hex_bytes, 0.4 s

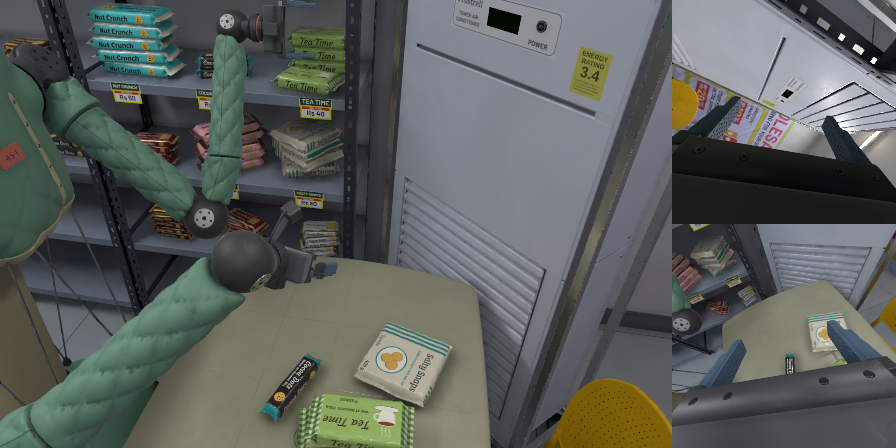R -60 595 720, 33 59 74, 91 0 -41, 110. L -63 384 1374, 99 1 -16, 5 -97 26, 110. Camera 1010, 0 58 81, 100 0 0

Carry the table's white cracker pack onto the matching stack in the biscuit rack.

7D283E8647BA82982D0007C27287EB7CE84D945095
